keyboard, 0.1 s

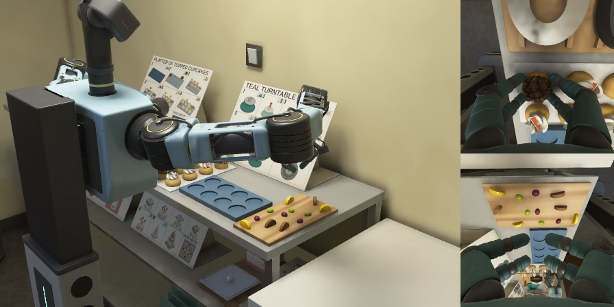R 162 608 1389, -18 96 21, -75 0 -66, 18, tips 19 -17 109, 19 17 109, -19 17 109, -19 -17 109. L -246 746 1694, 0 100 0, 75 0 66, 35, tips 19 25 131, 19 -26 131, -19 -25 131, -19 25 131. Base. Camera 774, -1 37 93, 100 1 0

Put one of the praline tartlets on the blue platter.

L> d7 r14 s5 x15
